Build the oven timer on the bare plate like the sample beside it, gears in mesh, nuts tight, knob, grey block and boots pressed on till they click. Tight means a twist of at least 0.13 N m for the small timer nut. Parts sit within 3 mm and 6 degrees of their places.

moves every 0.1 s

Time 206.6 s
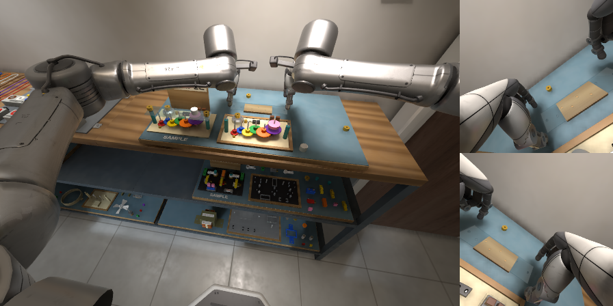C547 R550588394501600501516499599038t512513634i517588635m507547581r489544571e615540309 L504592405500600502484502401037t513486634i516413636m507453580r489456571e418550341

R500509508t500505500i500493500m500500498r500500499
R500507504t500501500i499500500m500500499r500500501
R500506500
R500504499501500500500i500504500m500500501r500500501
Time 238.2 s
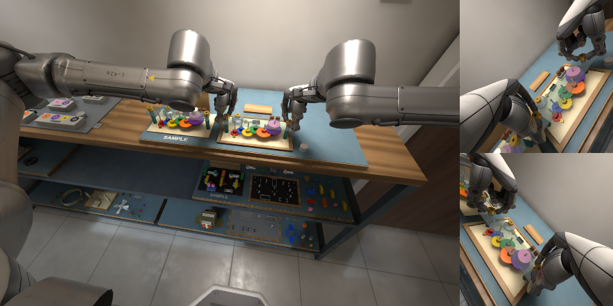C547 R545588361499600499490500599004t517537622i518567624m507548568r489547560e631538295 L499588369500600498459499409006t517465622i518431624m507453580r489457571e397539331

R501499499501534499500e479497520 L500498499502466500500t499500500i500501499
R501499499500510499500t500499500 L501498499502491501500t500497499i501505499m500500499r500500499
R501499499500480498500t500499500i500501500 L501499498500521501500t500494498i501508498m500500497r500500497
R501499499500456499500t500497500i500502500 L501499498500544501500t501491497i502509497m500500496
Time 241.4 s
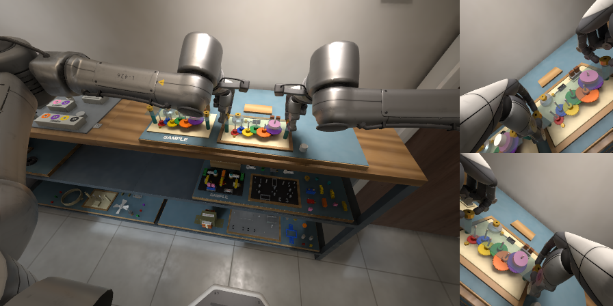C547 R545588361500600500504500600006t517535622i518568623m507547571r489544563e627540300 L499588368500600499472499404005t517463622i518431623m506453579r489456570e403539334

R501499498500455499500t500496500i500502500 L500499498500545501500t500492497i501508497
R501499498500445500500i500503500 L499498499500554500500t500492498i501507498m500500497r500500497
R501499499500445501500t500498500e515492482 L499498500500555499500t500493498m500500497r500500497
R501498500500447501500 L499499500500552499500t500493498i501508498m500500497r500500497
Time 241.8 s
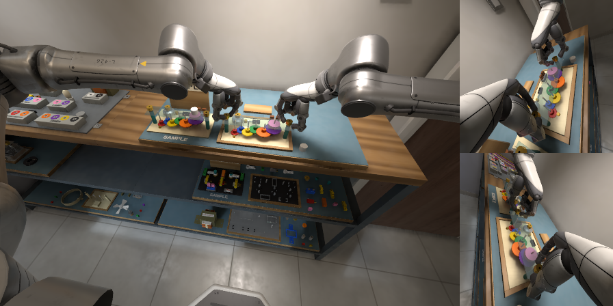C547 R545589361501600499441502581011t517532622i518570623m507547571r489544563e634539292 L499588368498600500419498442003t518462622i518432623m506453575r489456567e393536329

R501498501500449501500m500500502r500499502 L499499500500551499500t500493498m500500497r500500497
R500498501500449501500t500499500m500500505r500499505 L500499500499551499500t500493498m500500497r500499497
R499498500500447502500m500500509r500499508 L501498500499553499500
R498498500500445502500t500503500i500496500m500500507 L501498499499555499500t500493498m500500497r500499497
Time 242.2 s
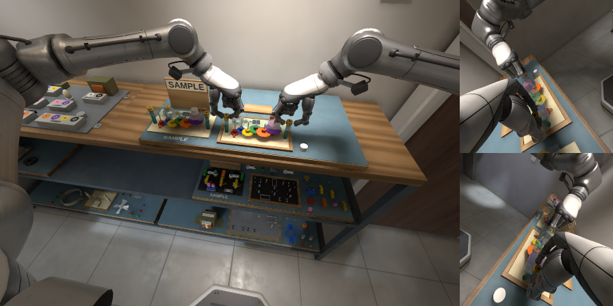C547 R546588361501600500400501510011t517531622i518571623m507547578r490543570e631539296 L499588369499600501403499523003t518462622i518433623m507453571r489455563e398538332

R499499499499443501500t501504500i500495500 L501499498499557500500t500493497
R499498499499442500500 L501499498499558500500t500496499i500503499m500500499r500500499
R499498498500442500500t500499500i501495500e450507536 L501499498499558501500t500499500i500499500m500500502r500500502e557508521
R498498498500456500500i501495500 L501498497499543501500t500501500
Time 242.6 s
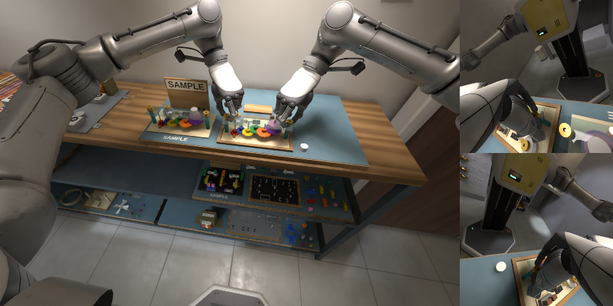C547 R546588361500600501424500435007t517533622i519565624m507547580r489543572e615545309 L499588368501600501449500586005t517463622i518432623m507453571r489455562e417544340

R498498498499479500500t500500501i500499500 L501498497499521501500i500499500
R499498498499508499500t501505499i500498498m500500499r500500499 L501498497500492501500i500499500
R500499499500536499500t501509498i501495497m500500497r500500497e525497484 L500499498500464501500t500500499i500498500e469497490
R500499498500552500500t501510497i501492496m500500496 L500499498500448500500t500502500i500497500
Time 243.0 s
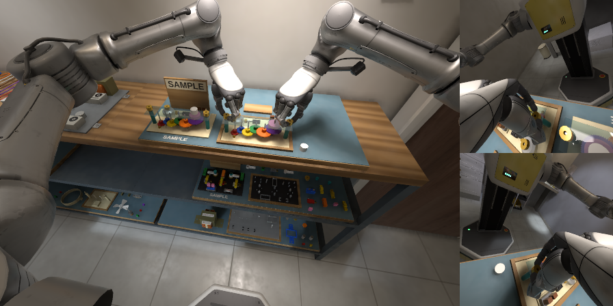C547 R545588361501600500411501455005t517534622i519564623m507547578r489543570e616544308 L499588368499600500430499571007t517465622i518430623m507453571r489455563e416543339

R500498497501556500500t501509497i501493497r500500497e541489466 L499498497500444500500t500502500i500499500
R500499498501556501500t501509497i501492497m500500497r500500497 L499499498500444499500
R501499500501556501500t500509498m500500497r500500497 L499500499501444499500i500501500
R501500500501554501500t500508498m500500497r500500497 L499500499501446499500t500502500m500500504r500501503e472480481
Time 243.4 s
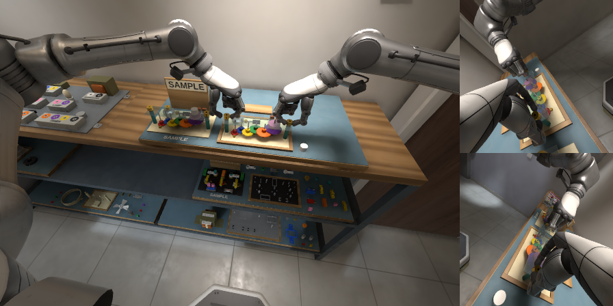C547 R546588361502600499406502534004t517536622i519564623m507547574r490543566e631538296 L499588369498600500400498498009t517467622i518430623m507453572r489455563e398538332

R501499499501552501500t500508498m500500497r500500497 L500499498501449499500m500500506r500501505
R500499498502550501500e507503492 L501499498501450499500t501497500m500500508r500501507e490499494
R500499499502552501500t500507498m500500497r500501497 L501499499501448499500t501495500
R500500499501554500500t500504498i501494497m500500498r500501498 L501499499501446499500t501495500
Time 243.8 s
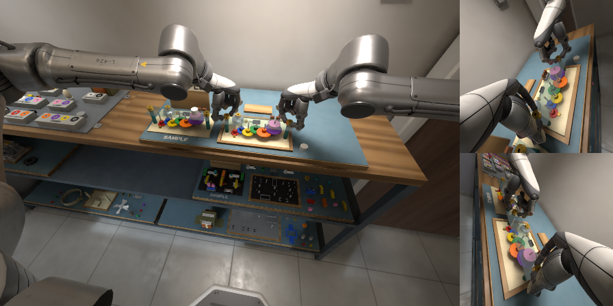C547 R545588361500600499454501589003t517536622i519565624m507547571r489544562e634537292 L499588369499600499428498431007t517465622i518429624m507453580r489456571e394535328

R500499499501556500500t500501499i500498499m500500501r500500501 L501499499501444499500t501495500r500500501
R501499499501552500500t500499500i500499500 L501499499501448500500t500499500i500502500
R501499499502532499500i501500500 L501499499502468501500t500496498i500505498m500500498r500500499
R501499498t500499500i500500499 L501498499502488501500t501492497i501508497m500500496r500500497
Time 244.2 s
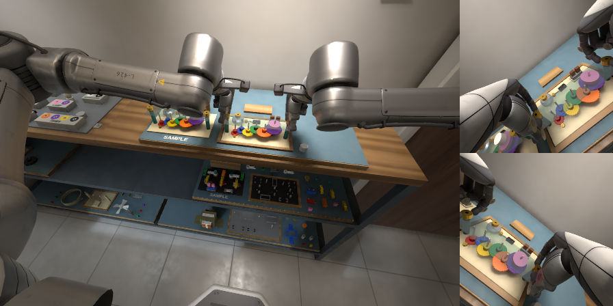C547 R545588361500600500510500599006t517535622i519567624m507547572r490544564e626539300 L499588368500600500478500402005t517463622i518432623m507453579r489456571e403537334

R500499498500502499500t500499500i500501499 L501498499t501491497i501508497
R500499498t499496500i499503500 Lt501491497m500500497r500500497
Ri499503500 Lt501491497i501507498m500500497r500500497
Lt501491497m500500497r500500497
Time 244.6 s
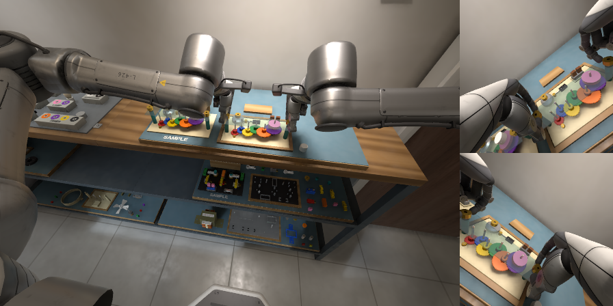C547 R545588361500600500511500599011t517532622i518570624m507547572r490544564e626539301 L499588369500600500479500402003t518462622i518432623m507453574r489456566e404537334

R500499499500494500500 L501499499500505500500t500491497m500500497r500500497
R500499499500474500500m500500504r500500504 L501499499499526500500t500491497m500500497r500499497
R500500499500455500500m500500506r500500505e524500476 L500499499499546500500
R501500499500446501500m500500506r500500505 L499499499500554500500t500491497m500500497r500499497
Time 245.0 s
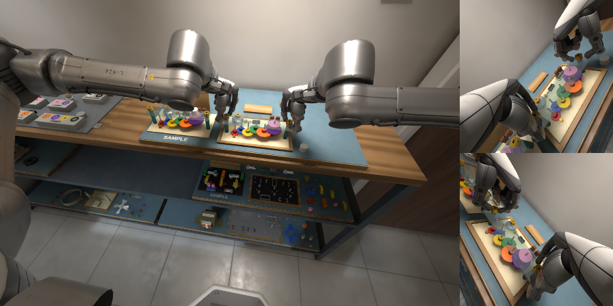C547 R545589361501600499467501594012t516531622i518571624m507547577r490543568e631539296 L499588368499600499439499421003t518462622i518432623m507453571r489455563e397537331

R501499499500446501500r500500503 L499499499500554499500
R501499500500448501500m500500502r500500502 L499499500500552499500
R501498500500449501500 L499499500500551499500t500492498i501508497m500499499r499499499
R501498500500449501500 L500499500500551499500t500493498
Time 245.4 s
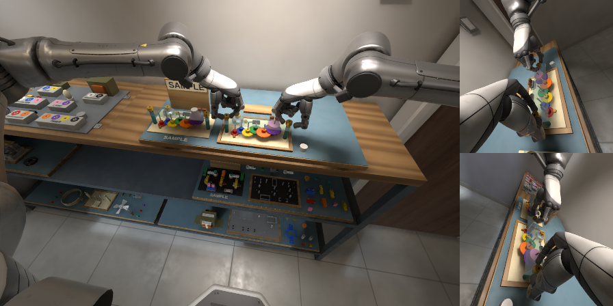C547 R546589361502600500416502554012t516531622i518571624m507547580r490543571e634536292 L499588369499600500403499475003t518462622i518432623m507453569r489455561e394535329

R499498500499447502500r500500501 L501499499499553499500t500492498m500498499r500499499
R499498499499445501500t501503500i501496500 L501499499499555500500t500492497
R499498499499443501500t501505500i501495500 L501499499499557500500t500492497i501507497
R499499499499443500500i501495500 L501499498499557500500t500496499i500503499e554511524
